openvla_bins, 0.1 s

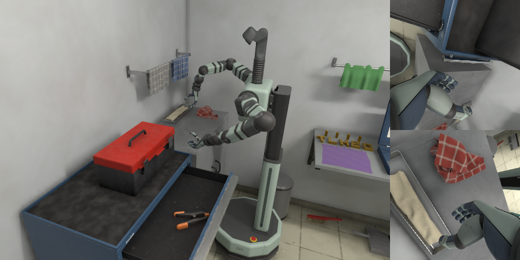R -54 -213 2033, -80 49 33, 57 80 18, 49, tips 12 8 104, 18 70 105, 3 70 105, -10 71 102. L -24 46 1515, -68 -47 56, 13 -83 -54, 54, tips 13 -6 104, 17 -73 105, 4 -73 105, -10 -74 102. Base. Camera 1734, 2 -90 -44

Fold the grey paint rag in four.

128 127 119 130 121 136 158 128 128 128 128 128 128 128 128 128 128 128 128 120 125 134 128 125 127 155 128 124 128 128 127 128 127 126 128 128 128 128 128 128 128
